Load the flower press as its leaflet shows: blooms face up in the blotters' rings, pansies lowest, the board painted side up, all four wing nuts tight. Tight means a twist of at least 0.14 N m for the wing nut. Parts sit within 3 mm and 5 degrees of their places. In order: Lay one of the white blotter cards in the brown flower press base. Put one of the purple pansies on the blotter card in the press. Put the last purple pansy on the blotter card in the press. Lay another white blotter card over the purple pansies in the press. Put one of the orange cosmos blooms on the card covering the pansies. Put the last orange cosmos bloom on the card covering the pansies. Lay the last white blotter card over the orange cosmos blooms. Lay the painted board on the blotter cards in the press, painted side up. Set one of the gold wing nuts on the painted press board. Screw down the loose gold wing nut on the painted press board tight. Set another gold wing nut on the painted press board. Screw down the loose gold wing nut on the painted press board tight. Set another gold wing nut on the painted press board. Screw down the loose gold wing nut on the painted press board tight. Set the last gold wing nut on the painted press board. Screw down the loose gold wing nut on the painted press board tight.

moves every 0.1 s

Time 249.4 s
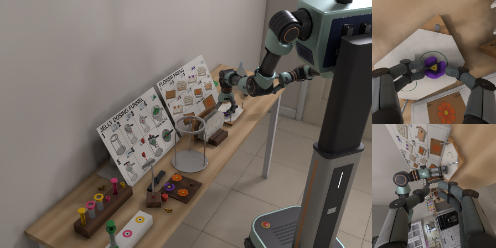C534 R613774741408525469527596497016t500483646i512516646m488516647e694718696 L557805718500600500409500459035t500528630i512475631m488476631e586721648

hold
L501500499t500499500i500501500
Lt500501500i500499500m500499500
Lt500503500i500497500m500497500
Lt500504500i500496500m500496500
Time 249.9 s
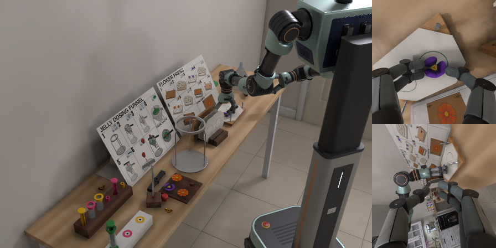C534 R613774741408525469527596497016t500483646i512516646m488516647e694718696 L557805719500600500409500459037t500529630i512475631m488475631e586721648

Lt500504500i500494500m500494500
Lt500502500i500496500
hold
Lm500499500
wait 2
L500498499i500501500m500501500
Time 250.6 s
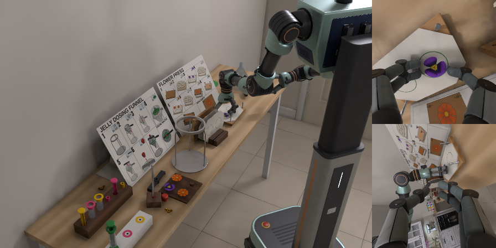C534 R613774741408525469527596497016t500483646i512516646m488516647e694718696 L557805719500600500409500459046t500533630i512469631m488469631e586721648

L499497498t500498500i500503499m500503499
L499499498t500500501i500501500m500501500
L500501499t500498499i500502499m500502499
Lt500499499i500499500m500500501
L501500499
